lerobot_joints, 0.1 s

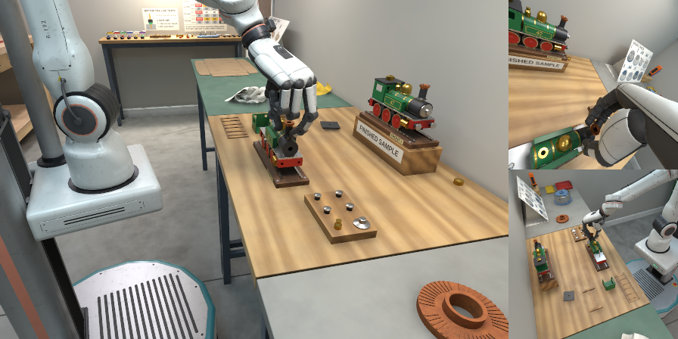R joints 19 -13 125 -49 53 48, 473 -223 984, -2 0 -100, 48 -88 -1, 27, tips 21 42 176, 34 91 178, 9 91 178, -14 58 94, -31 56 84. Torso joints 422. Base. Camera 89 -829 1260, 39 79 -48, 90 -44 1
{"j1.pos": 19.2, "j2.pos": -12.8, "j3.pos": 125.0, "j4.pos": -49.1, "j5.pos": 52.8, "j6.pos": 48.3, "grip.pos": 20, "thumb_x.pos": 20.8, "thumb_y.pos": 42.3, "thumb_z.pos": 176.1, "index_x.pos": 34.0, "index_y.pos": 91.0, "index_z.pos": 177.7, "middle_x.pos": 8.7, "middle_y.pos": 91.3, "middle_z.pos": 177.9, "ring_x.pos": -13.7, "ring_y.pos": 57.5, "ring_z.pos": 93.8, "little_x.pos": -30.6, "little_y.pos": 55.5, "little_z.pos": 84.1, "t1.pos": 422.0, "forward.pos": 0.0, "left.pos": 0.0, "turn_left.pos": 0.0}

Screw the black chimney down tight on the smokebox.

{"j1.pos": 24.2, "j2.pos": -15.4, "j3.pos": 127.3, "j4.pos": -35.7, "j5.pos": 42.6, "j6.pos": 29.1, "grip.pos": 20, "thumb_x.pos": 20.9, "thumb_y.pos": 42.2, "thumb_z.pos": 176.1, "index_x.pos": 34.0, "index_y.pos": 90.1, "index_z.pos": 177.7, "middle_x.pos": 8.7, "middle_y.pos": 91.2, "middle_z.pos": 177.9, "ring_x.pos": -13.8, "ring_y.pos": 57.6, "ring_z.pos": 94.0, "little_x.pos": -30.0, "little_y.pos": 55.7, "little_z.pos": 83.8, "t1.pos": 422.0, "forward.pos": 0.1, "left.pos": 0.1, "turn_left.pos": 0.0}
